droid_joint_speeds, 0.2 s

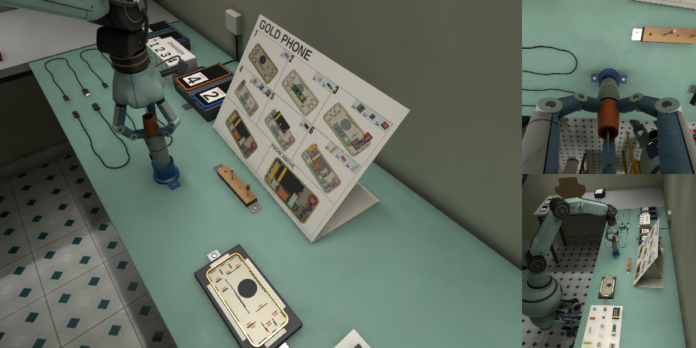R joints 0 25 84 1 61 153, 530 1 132, 0 1 -100, -89 -45 0, 23, tips 0 -20 132, 17 10 132, -17 10 132. Torso joints 192. Base. Camera 123 -350 561, 64 19 -75, 29 -96 1

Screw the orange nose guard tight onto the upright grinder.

[0.01, 0.01, -0.02, 0.02, 0.01, 1.06, 0.94, 0.000, 0.000, 0.000, 0.000, 0.000, 0.000, 0.000, 0.000, 0.000, 0.000, 0.000, 0.000, 0.00]
